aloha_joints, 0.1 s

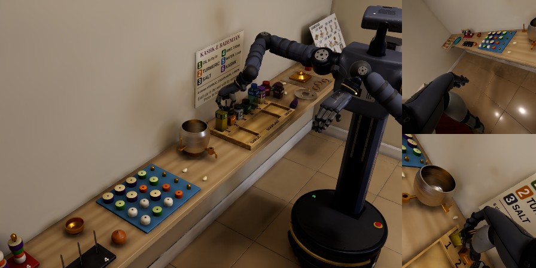R joints 54 96 -61 119 -128 85 -90, 399 -543 176, -6 -3 -100, 45 -89 0, 21, tips 15 28 124, 23 64 125, 6 65 125, -10 42 56, -22 41 51. L joints 86 18 -54 99 60 -101 45, 545 15 367, 0 0 -100, -93 37 0, 96, tips 15 12 123, 21 -106 124, 4 -106 125, -13 -107 122, -28 -104 102. Torso joints 677. Base. Camera 1940 500 1192, -67 -52 -53, -62 79 1
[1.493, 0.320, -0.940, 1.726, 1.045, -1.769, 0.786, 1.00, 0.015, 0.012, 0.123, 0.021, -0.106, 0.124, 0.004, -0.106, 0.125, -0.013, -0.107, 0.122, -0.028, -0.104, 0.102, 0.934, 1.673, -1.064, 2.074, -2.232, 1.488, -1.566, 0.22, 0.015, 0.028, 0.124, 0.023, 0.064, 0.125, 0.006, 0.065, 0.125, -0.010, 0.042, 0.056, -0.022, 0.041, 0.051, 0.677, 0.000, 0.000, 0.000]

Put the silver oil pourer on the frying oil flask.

[1.493, 0.320, -0.941, 1.723, 1.044, -1.768, 0.784, 1.00, 0.015, 0.012, 0.123, 0.021, -0.106, 0.124, 0.004, -0.106, 0.125, -0.013, -0.107, 0.122, -0.028, -0.104, 0.102, 0.926, 1.760, -1.073, 2.045, -2.195, 1.399, -1.628, 0.06, 0.017, 0.046, 0.119, 0.022, 0.055, 0.123, 0.006, 0.057, 0.122, -0.010, 0.042, 0.056, -0.021, 0.041, 0.052, 0.677, 0.000, 0.000, -0.001]
